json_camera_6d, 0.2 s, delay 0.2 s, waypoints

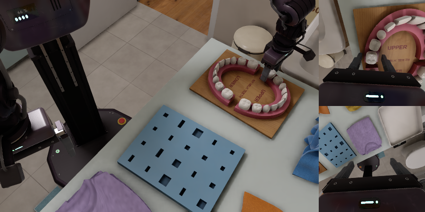R -220 106 536, 2 57 82, -87 41 -27, 110. L 387 -117 1032, 1 57 82, -75 55 -37, 58. Base. Camera 831, -1 -57 -82
{"right": {"position": [-0.220, 0.106, 0.536], "rotation": [0.491, 0.710, -0.506, -0.871, 0.412, -0.267], "gripper": 0.110}, "left": {"position": [0.387, -0.117, 1.032], "rotation": [0.667, 0.609, -0.431, -0.745, 0.553, -0.372], "gripper": 0.058}, "base": [0.000, 0.000, 0.000]}

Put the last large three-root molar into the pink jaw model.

{"right": {"position": [-0.220, 0.106, 0.536], "rotation": [0.490, 0.711, -0.504, -0.872, 0.410, -0.268], "gripper": 0.110}, "left": {"position": [0.388, -0.118, 1.032], "rotation": [0.663, 0.613, -0.429, -0.748, 0.552, -0.367], "gripper": 0.058}, "base": [0.000, 0.000, 0.001]}
